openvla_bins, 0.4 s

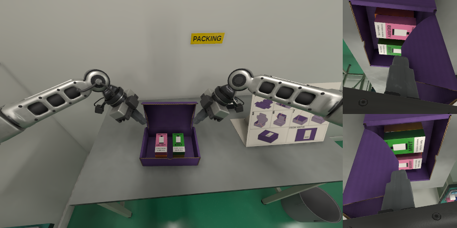R 100 26 492, -50 62 61, 13 75 -65, 0. L -113 28 489, 50 61 62, 11 -75 65, 0. Base. Head 0 45. Camera 563, 0 -71 -71

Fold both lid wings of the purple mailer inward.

131 128 129 127 130 126 0 125 128 129 127 126 130 0 128 128 128 128 128
